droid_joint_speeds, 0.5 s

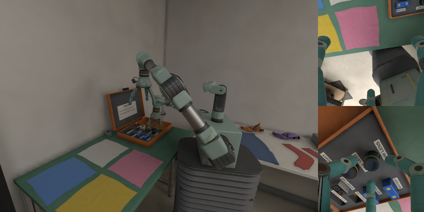R joints 94 58 -77 117 -132 129 94, 439 -302 94, 9 -3 -100, -16 99 -4, 55, tips 0 -35 146, 31 18 147, -31 18 147. L joints 141 0 -108 50 -95 143 -95, 453 -1 396, 0 0 -100, 0 -100 0, 142, tips 0 82 147, 71 -41 147, -71 -41 147. Torso joints 262. Base. Camera 246 818 622, 13 -95 -28, -99 -15 4

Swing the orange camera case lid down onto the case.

[0.08, -0.01, 0.00, -0.03, 0.02, 0.06, -0.04, 0.61, 0.000, 0.000, 0.000, 0.000, 0.000, 0.000, 0.000, 0.000, 0.000, 0.00, 0.00, 0.00, 0.00, 0.00, 0.00, 0.00, 0.00, 0.000, 0.000, 0.000, 0.000, 0.000, 0.000, 0.000, 0.000, 0.000, 0.000, 0.000, 0.000, 0.000]
